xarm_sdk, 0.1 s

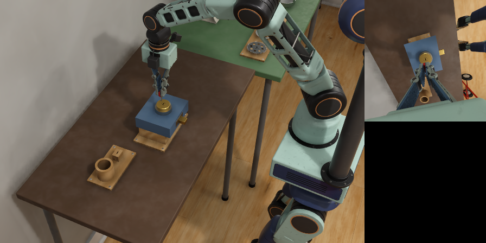R 530 50 196, 0 0 -100, -100 -6 0, 5. Base. Camera -105 1085 1299, 33 -61 -72, -88 -47 0
arm.set_servo_cartesian([529.6, 49.8, 196.0, -179.8, -0.1, -86.8])
arm.set_gripper_position(29)
base.move(0.0, 0.0, 0.0)

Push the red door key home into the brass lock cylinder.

arm.set_servo_cartesian([526.7, 42.5, 186.0, -179.9, -0.3, -86.9])
arm.set_gripper_position(0)
base.move(0.1, -0.2, 0.0)
